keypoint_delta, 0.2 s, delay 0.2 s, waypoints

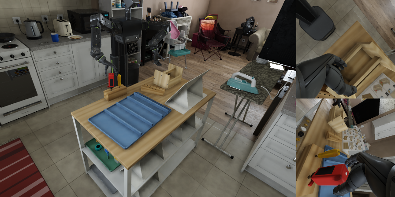R -246 626 1200, 14 89 -42, 98 -8 16, 66, tips 13 0 105, 17 79 105, 3 79 105, -11 79 102, -23 80 89. L 185 651 1580, 68 42 -60, 25 -90 -34, 56, tips 13 -5 104, 17 -74 106, 3 -74 105, -10 -74 102, -23 -75 91. Base. Camera 1646, 4 57 82, 100 -7 0

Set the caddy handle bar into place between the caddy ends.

R501500500524498505473502495t500514500i500484500m500485501r500486500l500483502 L500500499501496499499505502t500500500i501499500m500501500r500500500l500500500 B500500500
